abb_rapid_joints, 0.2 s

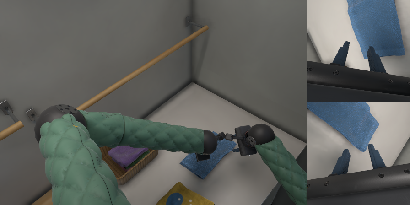R joints 4 7 -13 107 7 -76 -72, 731 -149 101, 52 13 -84, 85 -8 51, 43. L joints 80 22 -124 99 35 -55 13, 754 8 99, 49 -6 -87, -87 6 -50, 43. Torso joints 935. Base. Camera 130 243 1037, 71 -9 -70, -21 -97 -10
T_ROB_R: MoveAbsJ [4.3,6.6,-12.8,106.8,7.3,-76.5,-72.4], vmax, fine, tool0;
T_ROB_R: g_MoveTo 42.9;
T_ROB_L: MoveAbsJ [80.4,22.3,-123.9,99.0,35.3,-54.9,12.7], vmax, fine, tool0;
T_ROB_L: g_MoveTo 42.6;
Set_torso [935.3];
Set_base [0.0,0.0,0.0];

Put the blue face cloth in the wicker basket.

T_ROB_R: MoveAbsJ [5.3,3.9,-12.0,106.5,3.4,-82.4,-67.3], vmax, fine, tool0;
T_ROB_R: g_MoveTo 44.4;
T_ROB_L: MoveAbsJ [82.8,22.5,-125.4,97.1,42.7,-46.6,2.3], vmax, fine, tool0;
T_ROB_L: g_MoveTo 45.1;
